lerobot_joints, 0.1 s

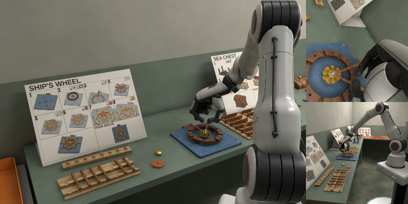R joints 75 27 99 29 63 -122, 341 -508 46, 1 -1 -100, 100 3 1, 1, tips 24 50 155, 25 83 157, 9 62 99, -14 58 88, -31 56 80. Torso joints 508. Base. Camera 81 583 603, 39 -84 -38, -91 -42 -1
{"j1.pos": 74.6, "j2.pos": 27.0, "j3.pos": 99.0, "j4.pos": 29.4, "j5.pos": 63.4, "j6.pos": -122.2, "grip.pos": 1, "thumb_x.pos": 24.3, "thumb_y.pos": 50.1, "thumb_z.pos": 154.8, "index_x.pos": 25.5, "index_y.pos": 83.5, "index_z.pos": 157.2, "middle_x.pos": 9.4, "middle_y.pos": 61.7, "middle_z.pos": 99.5, "ring_x.pos": -14.0, "ring_y.pos": 58.1, "ring_z.pos": 88.4, "little_x.pos": -30.8, "little_y.pos": 56.1, "little_z.pos": 79.8, "t1.pos": 508.3, "forward.pos": 0.0, "left.pos": 0.0, "turn_left.pos": 0.0}

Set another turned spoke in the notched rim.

{"j1.pos": 71.3, "j2.pos": 23.0, "j3.pos": 102.8, "j4.pos": 29.2, "j5.pos": 63.7, "j6.pos": -122.3, "grip.pos": 1, "thumb_x.pos": 24.4, "thumb_y.pos": 50.6, "thumb_z.pos": 154.8, "index_x.pos": 25.4, "index_y.pos": 83.4, "index_z.pos": 157.2, "middle_x.pos": 8.4, "middle_y.pos": 61.7, "middle_z.pos": 102.5, "ring_x.pos": -14.0, "ring_y.pos": 58.2, "ring_z.pos": 91.4, "little_x.pos": -29.8, "little_y.pos": 56.2, "little_z.pos": 81.8, "t1.pos": 508.2, "forward.pos": 0.0, "left.pos": 0.0, "turn_left.pos": 0.0}
